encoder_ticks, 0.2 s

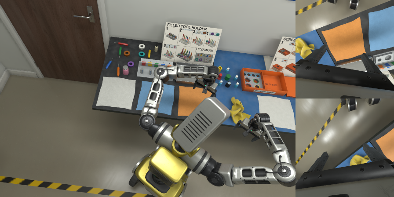R joints -27 135 36 111 -53 77 -139, 387 -251 182, 0 0 -100, 0 100 0, 110. L joints 106 25 -82 85 -76 105 -116, 457 89 212, 0 0 -100, 0 100 0, 110. Torso joints 305. Base. Camera -377 -22 1387, 42 26 -87, 61 -79 6
1740,3582,2454,3316,1444,2921,470,110,3256,2328,1114,3019,1183,3248,724,110,305,0,0,2048

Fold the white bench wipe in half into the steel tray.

1742,3581,2454,3318,1444,2920,471,110,3257,2328,1114,3019,1183,3249,725,110,305,13,1,2134
